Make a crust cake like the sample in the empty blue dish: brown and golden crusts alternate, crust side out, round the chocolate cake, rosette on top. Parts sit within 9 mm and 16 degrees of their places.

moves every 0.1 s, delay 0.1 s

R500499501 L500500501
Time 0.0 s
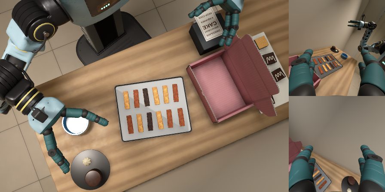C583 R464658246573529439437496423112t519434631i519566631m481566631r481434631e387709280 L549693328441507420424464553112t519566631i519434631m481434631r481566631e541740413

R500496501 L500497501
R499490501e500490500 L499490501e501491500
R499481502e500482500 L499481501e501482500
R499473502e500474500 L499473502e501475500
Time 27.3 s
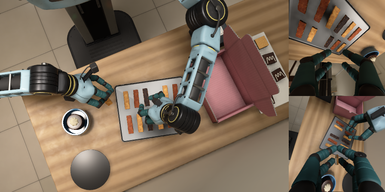C583 R467711281557582497543467416000t519494631i519507631m481511631r481488631e364693291 L505729273465592520425486436024t519520631i519480631m481480631r481520631e544683336

R451508455516545505500 L543515487471520482500m500499500r500501500
R451509455515546504500 L543515487473520480500
R452509455514546503500 L543515487474520479500
R454508458512543502500 L540515488476519479500
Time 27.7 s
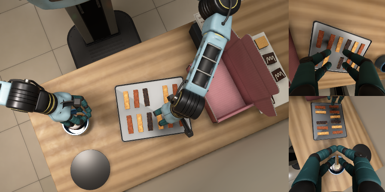C583 R449714265547587487494488401000t519494631i519507631m481511631r481488631e353688296 L521735266487599491409484462027t519521631i519478631m481478631r481522631e553683344

R464507467508534501500 L532513491482515483500
R475507478505524501500 L521511495488510488500
R488508489 L511510498494505493500
R495509496 L505510500
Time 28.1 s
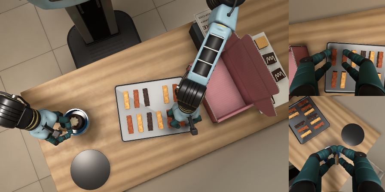C583 R435717252539590478452500412000t519494631i519507631m481511631r481488631e348685299 L533739262503595469401498483027t519521631i519478631m481478631r481522631e558683351

R499507500500501500500 L501508501499500499500
R500504501 L500505501
hold
R500500502
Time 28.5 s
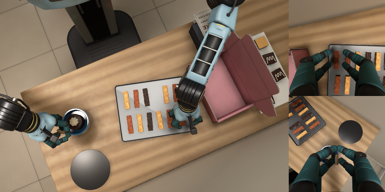C583 R434719251538590478448500414000t519494631i519507631m481511631r481488631e348685300 L534742261505594467401500485027t519521631i519478631m481478631r481522631e559684352

hold
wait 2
R500500501 L500502501
R500501501499500500500 L500506502500501500500
R500507501 L500514502500503500500
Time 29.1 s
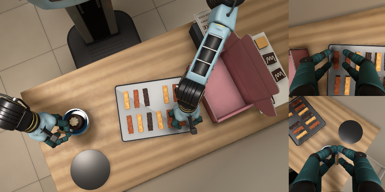C583 R434720251538590478448500414000t519494631i519507631m481511631r481488631e347685300 L534743261505594467401500484027t519521631i519478631m481478631r481522631e558685352

R499514501 L500520502499503500500
R500521501 L500525501
R500523501 L500526501
R501519503 L500520501500501500500
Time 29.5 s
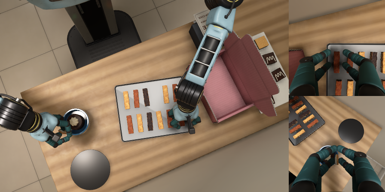C583 R434725251538590477448500414000t519494631i519507631m481511631r481488631e347686300 L534750261504594466401500487027t519521631i519478631m481478631r481522631e558687352

R501513504 L500514502
R502508505 L500506501
R502507505 Lt500495500i500505500m500505500r500495500
R501507504
